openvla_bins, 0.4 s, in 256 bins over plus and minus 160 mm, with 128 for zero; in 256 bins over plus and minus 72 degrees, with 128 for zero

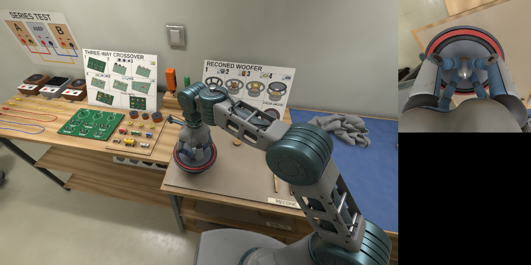R -15 75 677, 0 66 75, 95 -24 21, 28, tips 0 -24 156, 23 0 156, 0 23 156, -23 0 156. Base. Camera 655, 0 -67 -75

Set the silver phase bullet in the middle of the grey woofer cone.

128 129 129 127 114 112 55 128 121 130 140 129 132 128 139 132 113 129 134 128 128 128
